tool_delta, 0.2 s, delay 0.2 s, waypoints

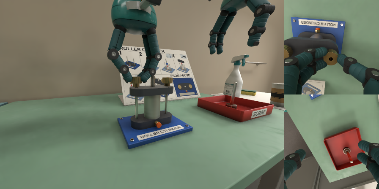R 237 -68 297, -1 100 1, -4 -1 100, 90, tips 0 -54 145, 12 53 147, -12 53 146. L -14 9 232, 0 100 0, -91 0 -41, 15, tips 0 17 145, 12 -15 146, -12 -15 146. Base. Head 1 13. Camera 142, 0 22 98, 100 0 0

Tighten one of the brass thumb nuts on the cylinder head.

R500500499500500500501t500499500i500499500m500500500 L499497494500500471507t500503500i500497500m500497500 B500500500
